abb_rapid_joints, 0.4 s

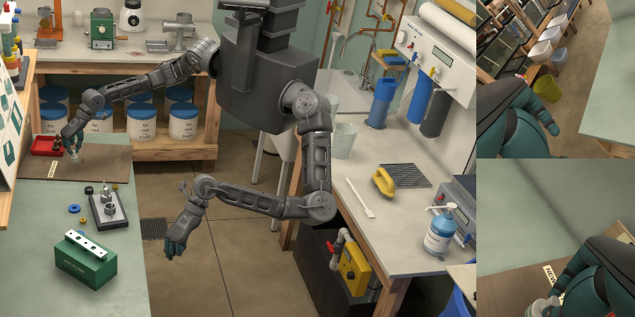R joints -30 47 24 98 57 -46 -8, 400 -570 91, 0 -1 -100, 100 -7 0, 2, tips 15 35 124, 16 59 126, 6 44 68, -10 41 60. L joints 30 38 -43 110 18 -82 56, 553 201 188, 1 0 -100, -98 -18 -1, 16, tips 15 -25 124, 15 -69 126, 7 -43 74, -10 -40 66. Torso joints 631. Base. Camera 1422 1078 1342, -66 -52 -54, -68 73 12
T_ROB_R: MoveAbsJ [-30.2,47.3,23.6,98.1,56.5,-46.4,-7.8], vmax, fine, tool0;
T_ROB_R: g_MoveTo 1.7;
T_ROB_R: Set_thumb [15.2,34.5,124.2];
T_ROB_R: Set_index [16.3,58.6,126.0];
T_ROB_R: Set_middle [6.5,43.8,68.3];
T_ROB_R: Set_ring [-9.9,40.6,59.9];
T_ROB_L: MoveAbsJ [29.8,38.5,-42.9,109.5,17.8,-81.8,55.5], vmax, fine, tool0;
T_ROB_L: g_MoveTo 15.6;
T_ROB_L: Set_thumb [14.6,-25.3,124.3];
T_ROB_L: Set_index [15.0,-68.6,125.6];
T_ROB_L: Set_middle [6.6,-43.2,73.9];
T_ROB_L: Set_ring [-9.7,-40.1,66.0];
Set_torso [630.6];
Set_base [0.0,0.0,0.0];

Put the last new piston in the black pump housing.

T_ROB_R: MoveAbsJ [-27.2,46.6,18.1,111.3,47.1,-53.6,3.7], vmax, fine, tool0;
T_ROB_R: g_MoveTo 0.0;
T_ROB_R: Set_thumb [16.2,45.7,121.3];
T_ROB_R: Set_index [17.7,48.1,122.7];
T_ROB_R: Set_middle [6.5,43.8,64.0];
T_ROB_R: Set_ring [-9.9,41.6,56.9];
T_ROB_L: g_MoveTo 15.4;
T_ROB_L: Set_thumb [14.6,-25.4,124.3];
T_ROB_L: Set_index [14.9,-68.9,125.6];
T_ROB_L: Set_middle [5.7,-43.0,74.0];
T_ROB_L: Set_ring [-9.8,-40.1,66.1];
Set_base [0.0,-0.1,0.0];
